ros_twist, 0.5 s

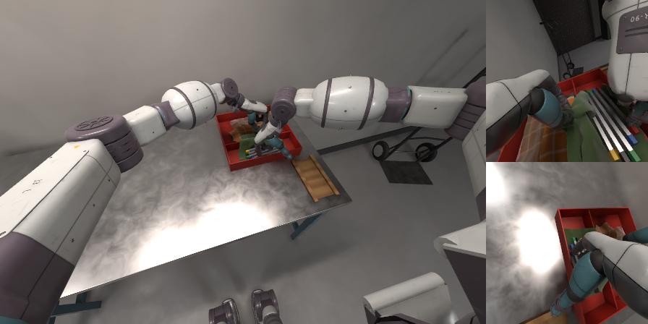R 575 -258 80, -31 -36 -88, 58 66 -47, 85, tips 21 -14 151, 21 129 153, 9 54 93. L 745 -254 81, -18 -16 -97, -14 98 -13, 0, tips 20 -48 151, 25 -66 153, 8 -56 79. Base. Head -14 54. Camera 163 -18 674, 56 -14 -81, -25 -97 0

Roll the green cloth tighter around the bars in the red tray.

right_twist: {linear: {x: -0.003, y: -0.049, z: 0.000}, angular: {x: 0.01, y: 0.01, z: 0.00}}
right_gripper: {position: 0.085}
right_thumb: {thumb_x: 0.000, thumb_y: 0.000, thumb_z: 0.000}
right_index: {index_x: 0.000, index_y: 0.000, index_z: 0.000}
right_middle: {middle_x: 0.000, middle_y: 0.000, middle_z: 0.000}
left_twist: {linear: {x: 0.000, y: 0.000, z: 0.000}, angular: {x: 0.00, y: 0.00, z: 0.00}}
left_gripper: {position: 0.000}
left_thumb: {thumb_x: 0.000, thumb_y: 0.000, thumb_z: 0.000}
left_index: {index_x: 0.000, index_y: 0.000, index_z: 0.000}
left_middle: {middle_x: 0.000, middle_y: 0.000, middle_z: 0.000}
cmd_vel: {linear: {x: 0.000, y: 0.000}, angular: {z: 0.000}}
head: {pan: 0.00, tilt: 0.00}
